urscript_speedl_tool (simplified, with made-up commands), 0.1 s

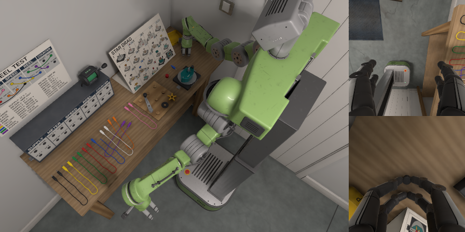R 132 1293 1174, 0 100 0, 8 0 -100, 14, tips 18 -15 147, 18 15 147, -18 6 144, -18 -7 144. L -94 1119 166, 0 100 1, -79 -1 62, 126, tips 18 74 147, 18 -74 147, -18 -74 147, -18 74 147. Base. Camera 1309, 4 88 47, 100 -4 0

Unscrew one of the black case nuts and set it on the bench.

right: speedl(in_tool([0.000, 0.000, 0.000, 0.00, 0.00, 0.00]), a=5)
right: rq_move(224)
right: set_thumb([0.000, -0.010, 0.001])
right: set_index([0.000, 0.010, 0.003])
right: set_middle([0.000, 0.009, 0.001])
right: set_ring([0.000, -0.009, 0.001])
left: speedl(in_tool([0.000, 0.000, 0.000, 0.00, 0.00, 0.00]), a=5)
left: rq_move(0)
left: set_thumb([0.000, 0.000, 0.000])
left: set_index([0.000, 0.000, 0.000])
left: set_middle([0.000, 0.000, 0.000])
left: set_ring([0.000, 0.000, 0.000])
set_base([0.000, 0.000, 0.00])
